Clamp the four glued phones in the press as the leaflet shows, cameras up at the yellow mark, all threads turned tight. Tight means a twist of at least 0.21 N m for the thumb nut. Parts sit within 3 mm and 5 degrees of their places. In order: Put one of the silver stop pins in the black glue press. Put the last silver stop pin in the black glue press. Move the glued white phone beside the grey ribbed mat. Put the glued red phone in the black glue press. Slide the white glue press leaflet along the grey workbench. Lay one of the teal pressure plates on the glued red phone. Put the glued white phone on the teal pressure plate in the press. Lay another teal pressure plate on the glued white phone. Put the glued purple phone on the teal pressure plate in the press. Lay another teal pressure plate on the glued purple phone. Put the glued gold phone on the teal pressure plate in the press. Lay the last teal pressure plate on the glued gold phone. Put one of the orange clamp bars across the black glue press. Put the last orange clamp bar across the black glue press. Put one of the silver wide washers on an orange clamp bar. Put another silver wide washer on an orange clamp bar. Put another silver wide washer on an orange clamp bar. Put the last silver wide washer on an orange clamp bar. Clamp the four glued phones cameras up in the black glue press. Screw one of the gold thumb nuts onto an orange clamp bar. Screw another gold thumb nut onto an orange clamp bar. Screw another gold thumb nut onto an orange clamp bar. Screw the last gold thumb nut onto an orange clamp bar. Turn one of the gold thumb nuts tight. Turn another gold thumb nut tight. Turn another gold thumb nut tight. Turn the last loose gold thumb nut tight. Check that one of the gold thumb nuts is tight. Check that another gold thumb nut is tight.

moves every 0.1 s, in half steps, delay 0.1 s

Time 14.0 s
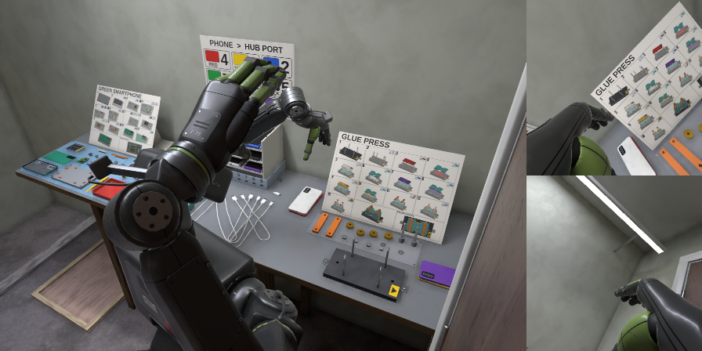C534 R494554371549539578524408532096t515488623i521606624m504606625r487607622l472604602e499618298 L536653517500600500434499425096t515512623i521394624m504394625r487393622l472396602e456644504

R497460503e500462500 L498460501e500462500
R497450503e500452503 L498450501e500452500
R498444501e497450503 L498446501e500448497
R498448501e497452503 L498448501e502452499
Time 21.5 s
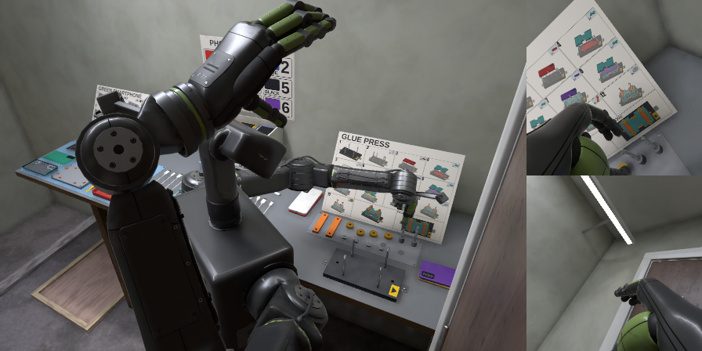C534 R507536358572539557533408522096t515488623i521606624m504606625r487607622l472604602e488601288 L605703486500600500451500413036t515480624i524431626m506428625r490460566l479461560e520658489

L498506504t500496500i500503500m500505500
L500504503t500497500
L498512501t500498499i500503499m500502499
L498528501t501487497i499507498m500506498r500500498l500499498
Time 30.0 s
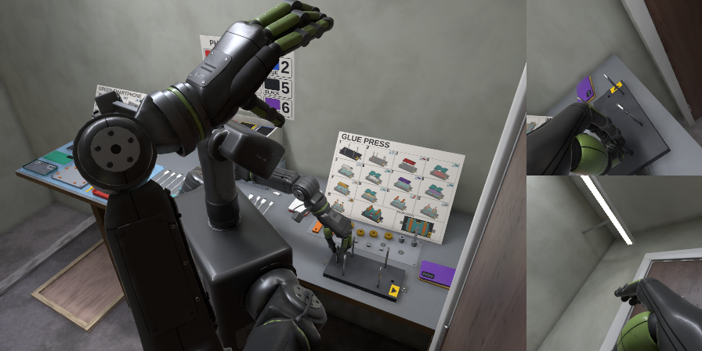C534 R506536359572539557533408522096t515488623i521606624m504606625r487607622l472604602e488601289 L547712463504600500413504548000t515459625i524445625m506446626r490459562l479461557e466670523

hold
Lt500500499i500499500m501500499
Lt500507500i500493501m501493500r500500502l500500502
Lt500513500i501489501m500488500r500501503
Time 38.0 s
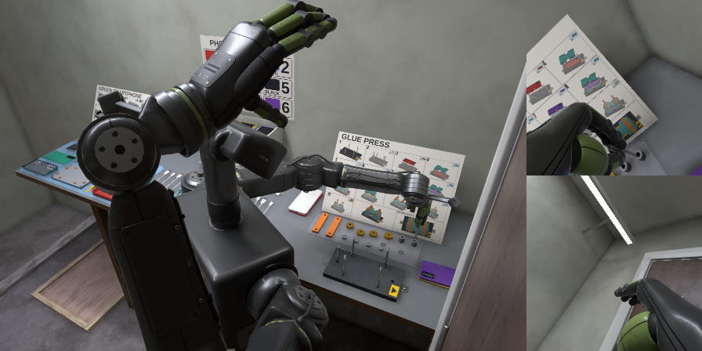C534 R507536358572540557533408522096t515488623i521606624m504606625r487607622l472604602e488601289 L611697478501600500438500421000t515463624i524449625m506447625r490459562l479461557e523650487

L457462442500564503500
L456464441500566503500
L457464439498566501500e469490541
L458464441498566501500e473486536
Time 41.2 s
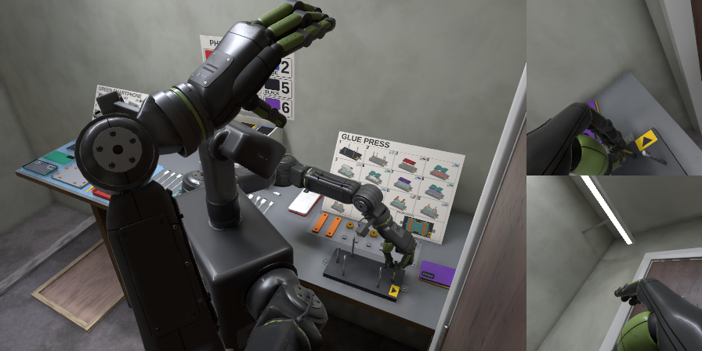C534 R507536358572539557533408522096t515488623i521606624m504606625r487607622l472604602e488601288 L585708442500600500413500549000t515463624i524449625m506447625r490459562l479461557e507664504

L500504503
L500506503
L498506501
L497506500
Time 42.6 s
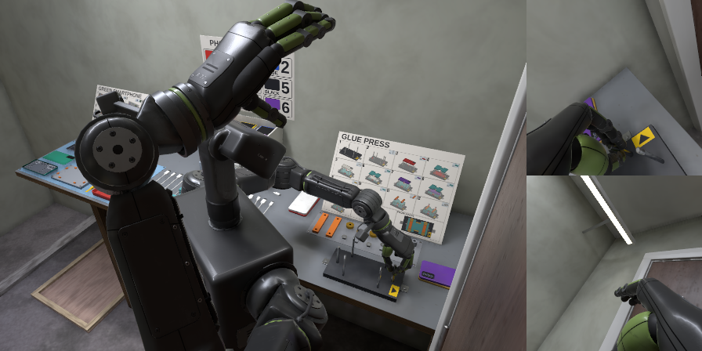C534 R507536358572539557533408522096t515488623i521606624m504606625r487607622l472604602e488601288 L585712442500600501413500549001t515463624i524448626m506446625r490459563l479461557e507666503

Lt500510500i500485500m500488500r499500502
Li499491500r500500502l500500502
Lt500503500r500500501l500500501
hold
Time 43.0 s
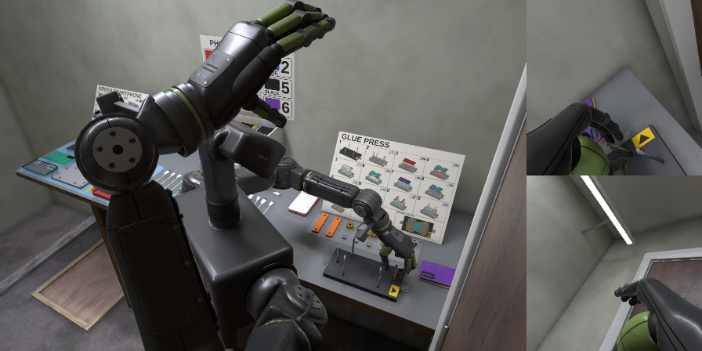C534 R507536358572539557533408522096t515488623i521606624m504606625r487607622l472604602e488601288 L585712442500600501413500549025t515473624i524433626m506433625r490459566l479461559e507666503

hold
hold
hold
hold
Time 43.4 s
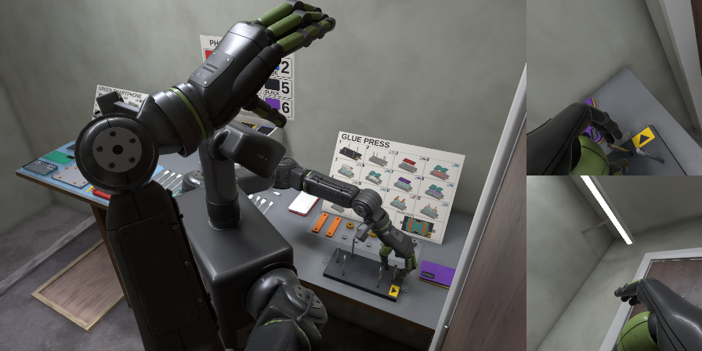C534 R507536358572539557533408522096t515488623i521606624m504606625r487607622l472604602e488601288 L585712442500600501413500549026t515474624i523433626m506432625r490460566l479461560e507666503

hold
L498476501t500505500i500495500m500495500
L498450501t500517500i500483500m500483500
L500424503t500528500i500472500m500475501
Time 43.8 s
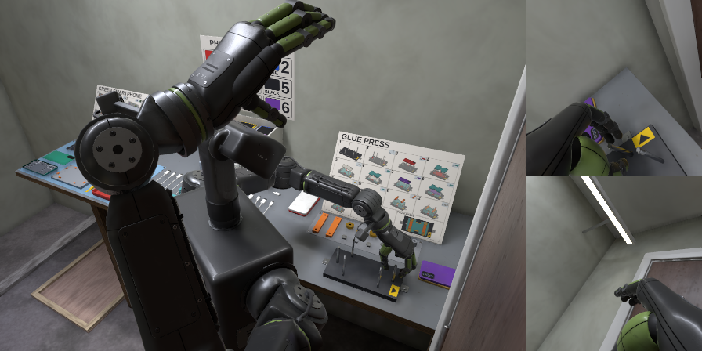C534 R507536358572539557533408522096t515488623i521606624m504606625r487607622l472604602e488601288 L585709442501600501413500549031t515476624i523430626m506430625r490460566l479461560e507663504

L498410507498500501500t500525500i500476500m500476500
L486412524i500486499
L472430547
L456468578e438484554
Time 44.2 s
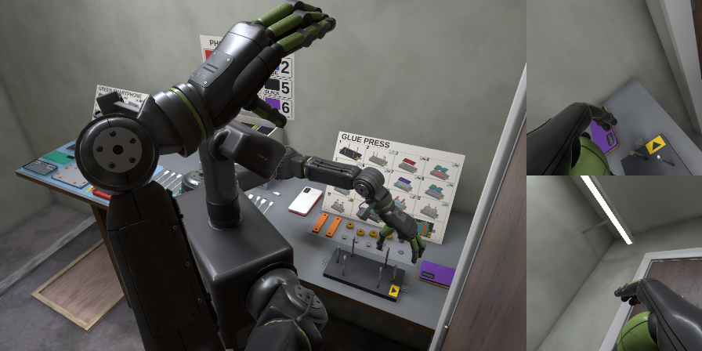C534 R507536358572539557533408522096t515488623i521606624m504606625r487607622l472604602e488601288 L583691445500600500413500549085t515503625i523403626m506404625r490460566l479461560e505655508

L444506602499502498500e416502562
L439524614e402510561
L437526612
L439522611
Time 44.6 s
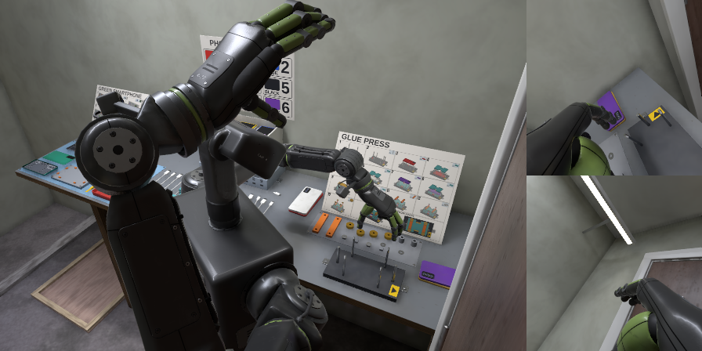C534 R507536359572539557533408522096t515488623i521606624m504606625r487607622l472604602e488601288 L571692467501600500413501549086t515504624i523403625m506403625r490460566l479461560e485656521

L439524608498502501500
L441524610
L439526611
L439526611500500500500
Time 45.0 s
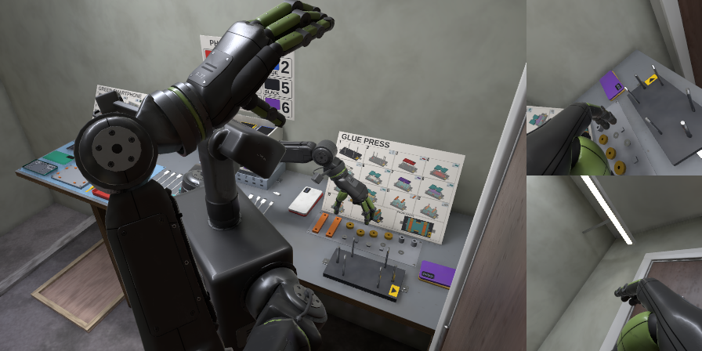C534 R507536359572539557533408522096t515488623i521606624m504606625r487607622l472604602e488601288 L558697491501600499413501550086t515504624i523403625m506403625r490460566l479461560e465658527

L441524610
L441524610500502500500e433490504
L441526610500502500500e442486502
L442524611
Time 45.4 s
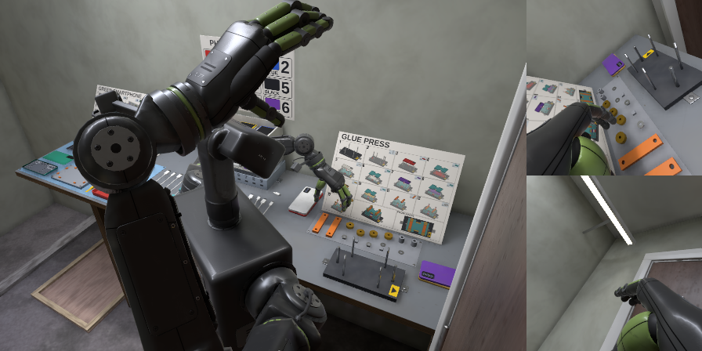C534 R506536359572539557533408522096t515488623i521606624m504606625r487607622l472604602e488601288 L545703515502600499414502551086t515504624i523403625m506403625r490460566l479461560e449656528

L442526608
L446528600500502500500
L454532585
L471536556
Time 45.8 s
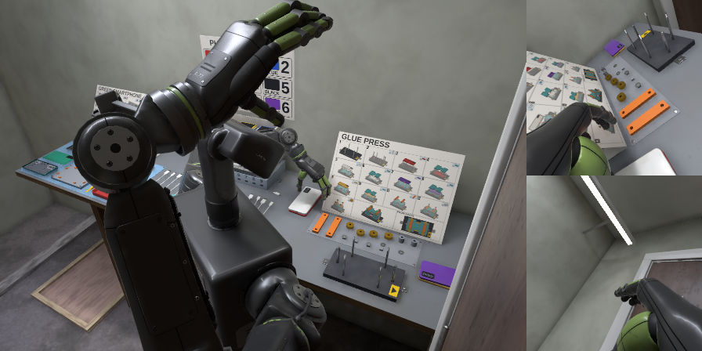C534 R506536359572539557533408522096t515488623i521606624m504606625r487607622l472604602e488601288 L532708537502600498414503551086t515504624i523403625m506403625r490460566l479461560e443657527

L488536526
L498524507
L502508499
hold
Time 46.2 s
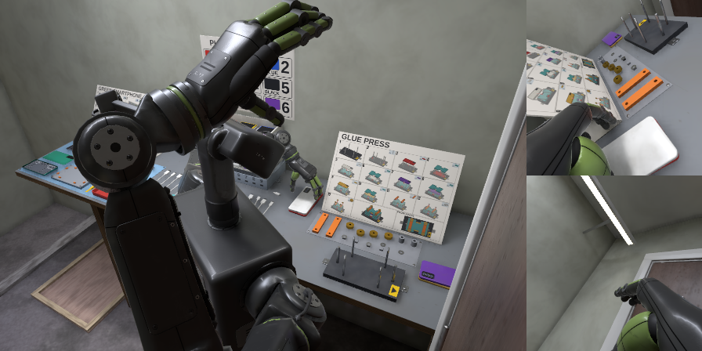C534 R506536359572539557533408522096t515488623i521606624m504606625r487607622l472604602e488601288 L529715543502600498414503551086t515504624i523403625m506403625r490460566l479461560e444658527

hold
hold
hold
L504498499
L506498498
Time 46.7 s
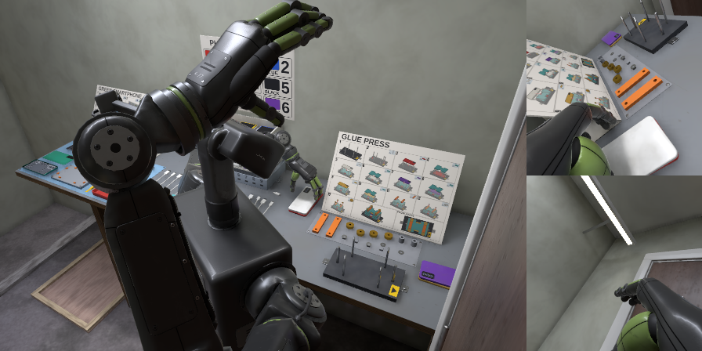C534 R506536359572539557533408522096t515488623i521606624m504606625r487607622l472604602e488601288 L529715543502600499414502551086t515504624i523403625m506403625r490460566l479461560e444658527

hold
hold
hold
L499516496
L495534494500498500500
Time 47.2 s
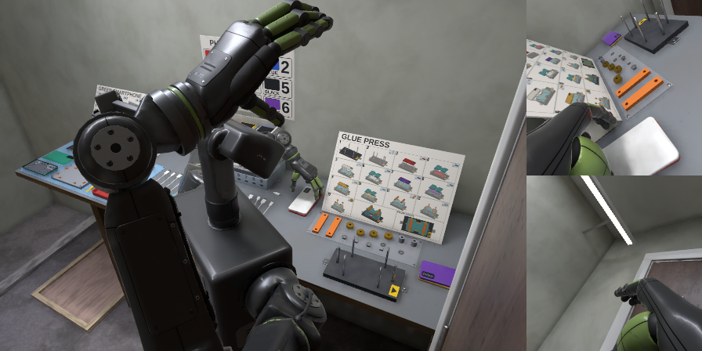C534 R506536359572539557533408522096t515488623i521606624m504606625r487607622l472604602e488601288 L530715542502600499414503551086t515504624i523403625m506403625r490460566l479461560e444659527

L496540495
L500534497
L502520499
hold
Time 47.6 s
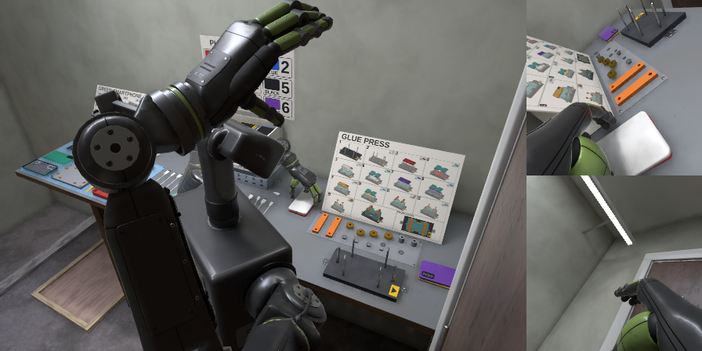C534 R506536359572539557533408522096t515488623i521606624m504606625r487607622l472604602e488601288 L529723542502600499414503551086t515504624i523403625m506403625r490460566l479461560e444661526

hold
L502498499
Lt500495500i500505500m500505500
hold
Li500505500m500505500
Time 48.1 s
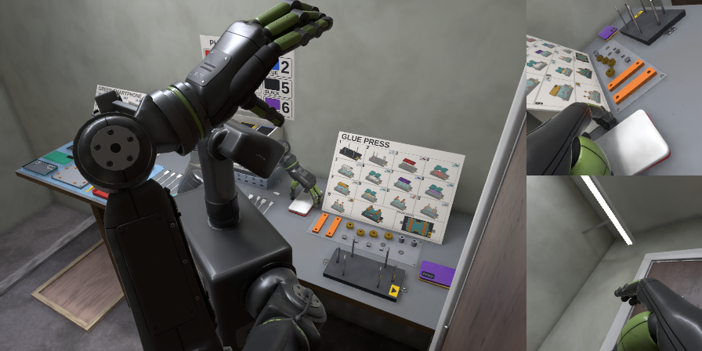C534 R506536359572539557533408522096t515488623i521606624m504606625r487607622l472604602e488601288 L529723542502600499414503551081t515502625i523405625m506405625r490460566l479461560e444661526

Lt500496500i500505500m500505500
Lt500496500i500505500m500505500
Lt500496500i500505500m500505500
Li500502500m500501500
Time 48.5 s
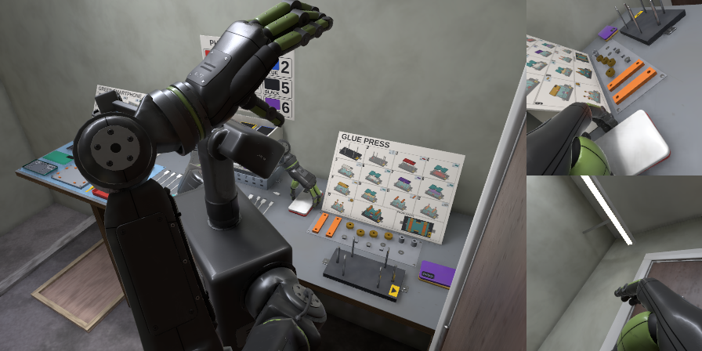C534 R506536359572539557533408522096t515488623i521606624m504606625r487607622l472604602e488601288 L529723542502600499414502551072t515498624i523411625m506411625r490460566l479461560e444661526

Lt500488500i500505500m500505499r500500498l500500498
Lt501479500i500509500m500509499r500500497
Lt501477499i499511500m500510499l501500497
Lt501476499i499512500m500512499r500500497
Lr500500497l501499497
hold
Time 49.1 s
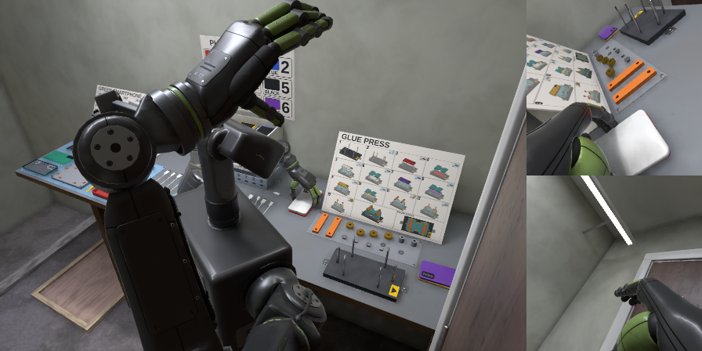C534 R506536359572539557533408522096t515488623i521606624m504606625r487607622l472604602e488601288 L529723542502600499414502551070t515496624i523412625m507411625r490460562l479461556e444661526

Lr500500497l500500498
Ll500500498
L502496499r500500497l500500498
L502478496
L498460488r499499498l500499498
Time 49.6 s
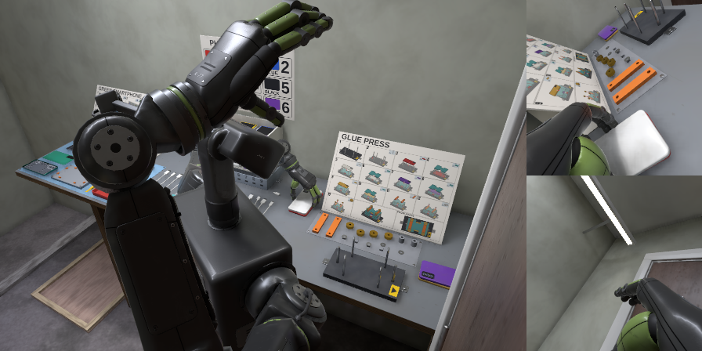C534 R506536359572539557533408522096t515488623i521606624m504606625r487607622l472604602e488601288 L529723542502600499414502551070t515496625i523412625m507412625r491460558l479460553e443661526

L485460460
L474470428
L466484406t502476498r500499499l500499499
L461498394501500502500
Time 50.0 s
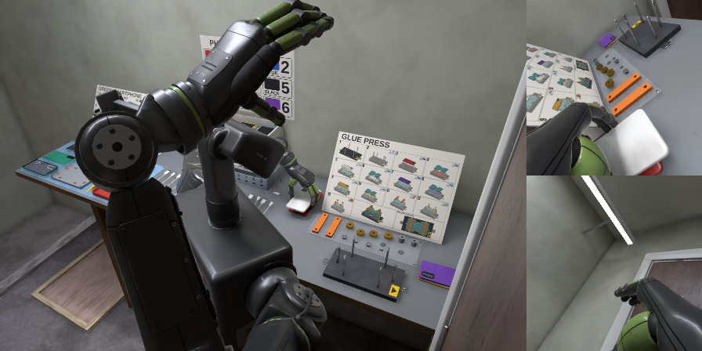C534 R506536359572539557533408522096t515488623i521606624m504606625r487607622l472604602e488601288 L525716531502600499414502551070t515496625i523412625m507412625r490459557l478459551e433655526

L459504388500502503500
L460504393r500498499
L465508402
L470514418500500503500
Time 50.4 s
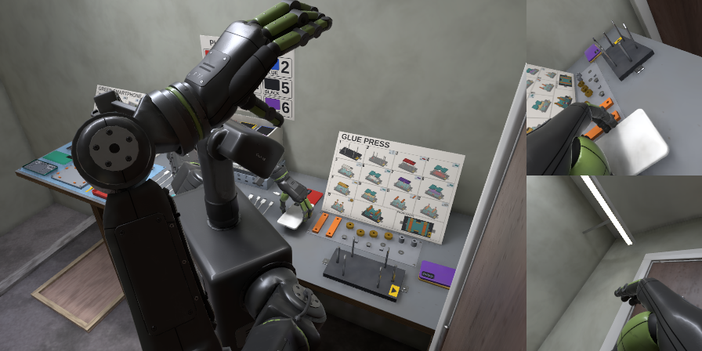C534 R506536359572539557533408522096t515488623i521606624m504606625r487607622l472604602e488601288 L516717508501600500414501551070t516496624i523412625m507411625r490457556l478458551e424649523

L482522447
L494528474
L501518492
hold
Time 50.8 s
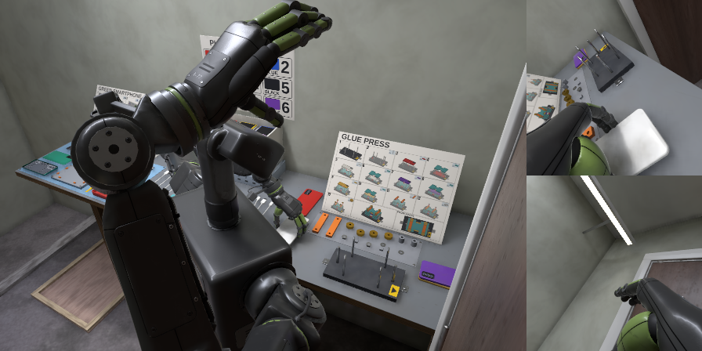C534 R506536359572539557533408522096t515488623i521606624m504606625r487607622l472604602e488601288 L512722498500600500414500551069t516496624i523412625m507411625r490457556l478458551e423650523

hold
L502498499
hold
L502504499502500496500
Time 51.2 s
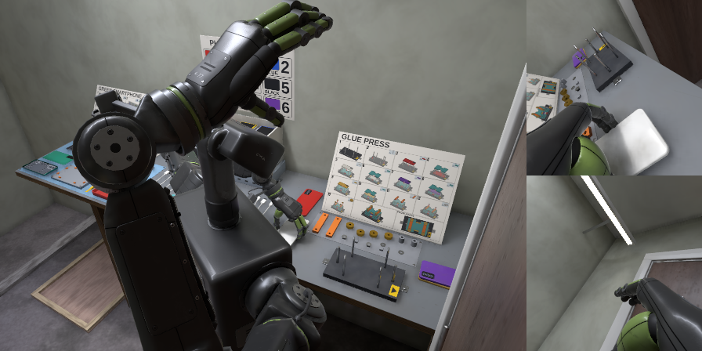C534 R506536359572539557533408522096t515488623i521606624m504606625r487607622l472604602e488601288 L512722498500600500414500551069t516496624i523412625m507411625r490457556l478458551e423650523

L503508500503500495500
L503510500503500495500
L504508499503500495500
L503508500505500496500t500477499m499512498
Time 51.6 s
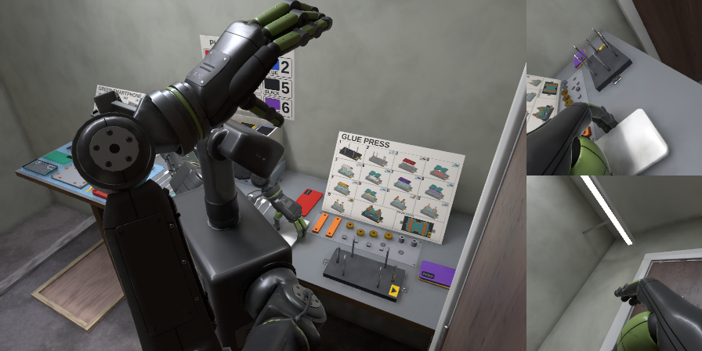C534 R506536359572539557533408522096t515488623i521606624m504606625r487607622l472604602e488601288 L512724498504600502414502551069t516496624i523412625m507411625r490457556l478458551e423650523

L503498500500500500500
L503498500500500500500
hold
hold
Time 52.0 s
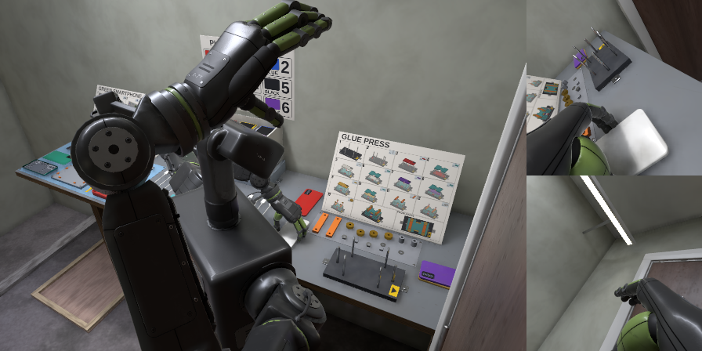C534 R506536359572539557533408522096t515488623i521606624m504606625r487607622l472604602e488601288 L512725498505600503414502551070t515497624i523412625m506412625r490457556l478458551e423650523

hold
hold
hold
L501500502502500499500
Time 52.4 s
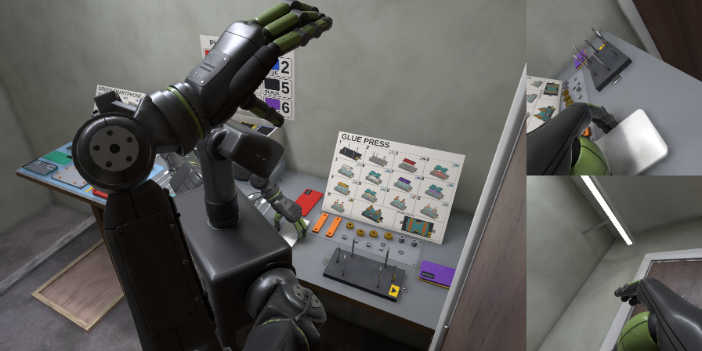C534 R506536359572539557533408522096t515488623i521606624m504606625r487607622l472604602e488601288 L512725498505600503414503551070t515497624i523412625m506412625r490457556l478458551e423650523

L501502502
hold
hold
hold
L503504500t500482500i500509500m500508499
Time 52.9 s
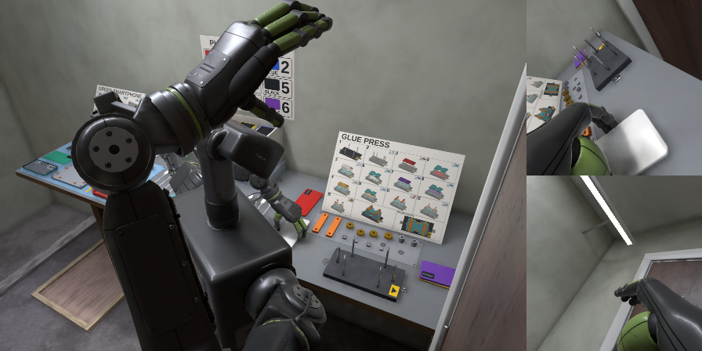C534 R506536359572539557533408522096t515488623i521606624m504606625r487607622l472604602e488601288 L512725498505600504414502551070t515496624i523412625m506412625r490457556l478458551e423650523

L503506500t500494500i500503500m500503500
Lt500501500i500499500m500499500
L501500502t500503500i500497500m500497500
L500484503t500505500i500495500m500495500
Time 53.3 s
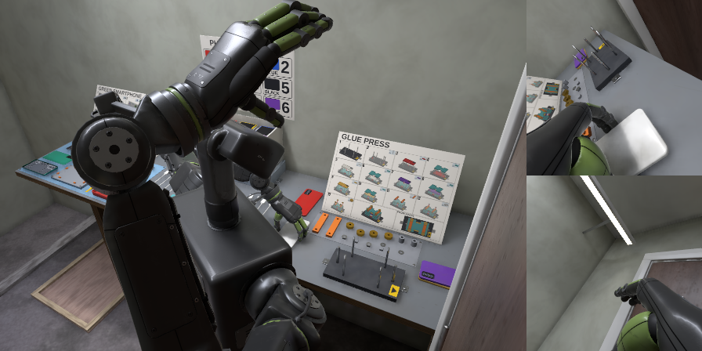C534 R506536358572539557533408522096t515488623i521606624m504606625r487607622l472604602e488601288 L512725498505600504414502551073t515498624i523410625m506410626r490457556l478458551e423650523

L505464509t500508500i500491500m500492500r500502504l500502504
L515458534497500500500t500504500i500493500l500501503
L527464561i500497500r500502507l501502506
L538480586497500503500m500499500
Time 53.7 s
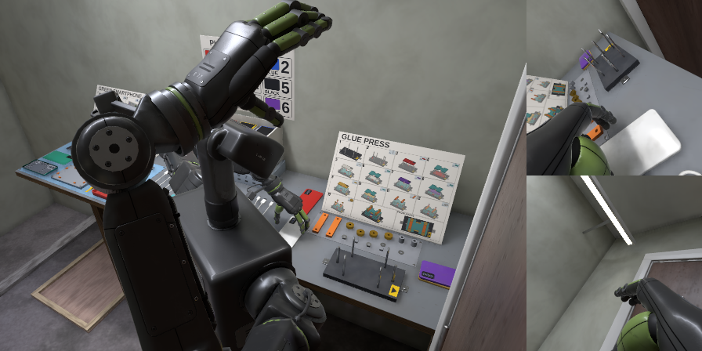C534 R506536358572539557533408522096t515488623i521606624m504606625r487607622l472604602e488601288 L515717506505600503414503551087t515504624i524402625m506402626r490459560l478460554e423649523

L542494600497500503500r500500503l500500503
L545502606497500503500r500500502l500500502
L543504605497500503500r500500502l500500502
L540502594
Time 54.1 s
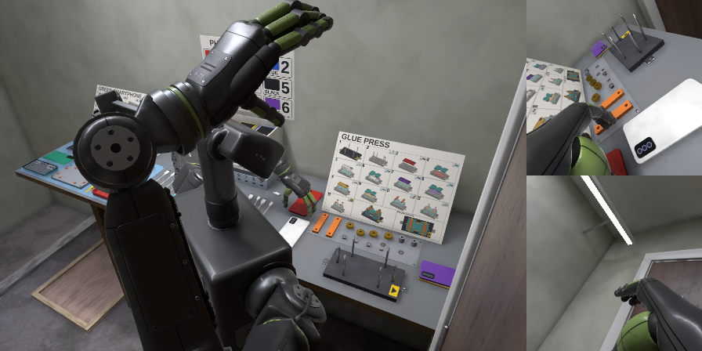C534 R506536359572539557533408522096t515488623i521606624m504606625r487607622l472604602e488601288 L524717528503600500414503551087t515504624i524403625m506402626r490459564l478461558e433656525

L534502581498500501500r500500502
L527500561
L518500540501500502500r500501501
L510498521
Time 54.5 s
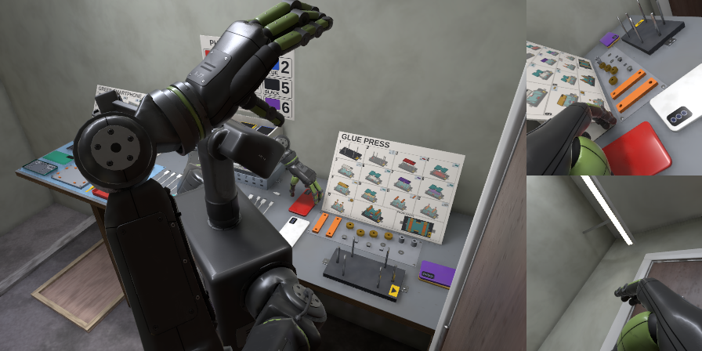C534 R506536359572539557533408522096t515488623i521606624m504606625r487607622l472604602e488601288 L529717541503600498414503551087t515504624i524403625m506402626r490459566l478461559e443661526

hold
hold
hold
L500518497500502500500
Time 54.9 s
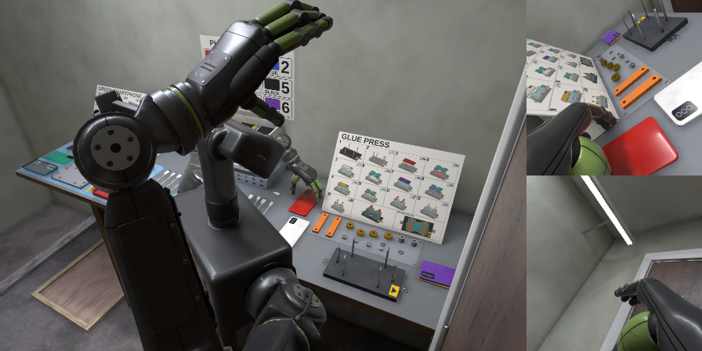C534 R506536359572539557533408522096t515488623i521606624m504606625r487607622l472604602e488601288 L530717542503600499414503551087t515504624i524403625m506402626r490460566l478461559e444661526

L498534494500504500500
L501540494500504500500
L503534497e507506499
L502522499
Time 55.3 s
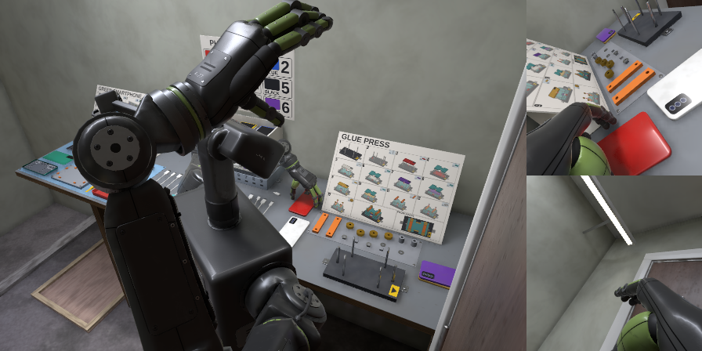C534 R506536359572539557533408522096t515488623i521606624m504606625r487607622l472604602e488601288 L530725541503600498416503553087t515505624i524403625m506402626r490460566l478461559e445663526

hold
hold
Lt499498500
hold
L500508500498500501500
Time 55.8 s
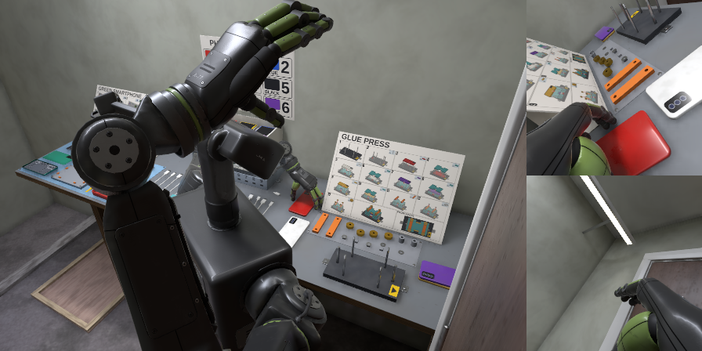C534 R506536358572539557533408522096t515488623i521606624m504606625r487607622l472604602e488601288 L530725541502600499415502553087t515505624i524403625m506402626r490460566l478461559e445663526

L500508500500500503500
Lt500498501
Lm500501500
hold
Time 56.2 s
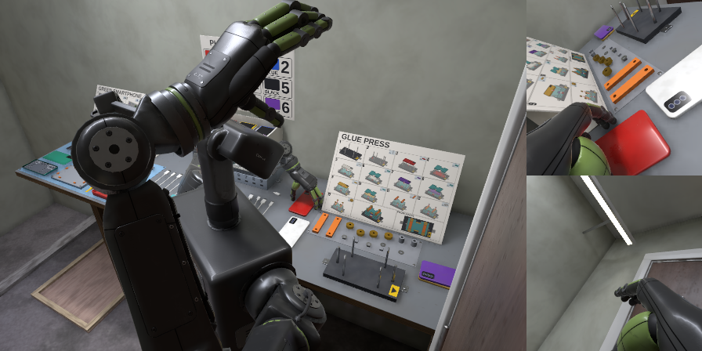C534 R506536359572539557533408522096t515488623i521606624m504606625r487607622l472604602e488601288 L530725542501600499415502553087t515504624i524403625m506402625r490460566l478461559e446663526

hold
Lt500495500i500505500m500506500
hold
Li500505500
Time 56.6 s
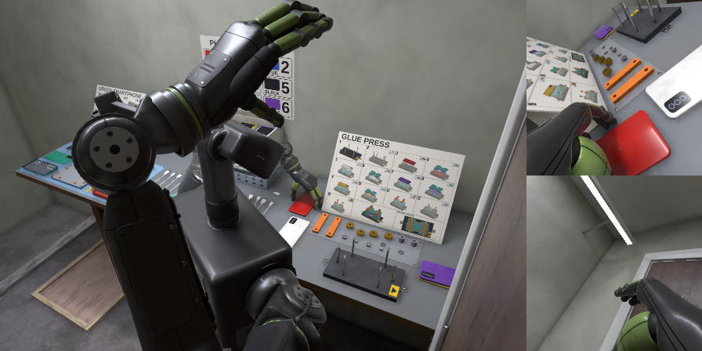C534 R506536358572539557533408522096t515488623i521606624m504606625r487607622l472604602e488601288 L530725542501600500415501553084t515504624i524406625m506404625r490460566l478461559e446663526

Lt500494500i500505500m500506500
Lt500493500i500505500
Lt500492501i500505500m500506501
Lt500492501i500501500m500505501
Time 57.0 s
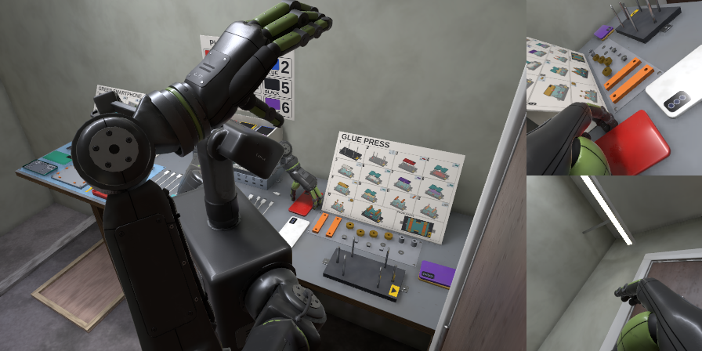C534 R506536359572539557533408522096t515488623i521606624m504606625r487607622l472604602e488601288 L529725542501600500415501553077t515502624i524411625m506409625r490460566l478461559e446663526

Lt500492500i500499500m500505500
Lt500493500m500505500
Lt500498500m500505500
Lt500496500i500501500m500501500
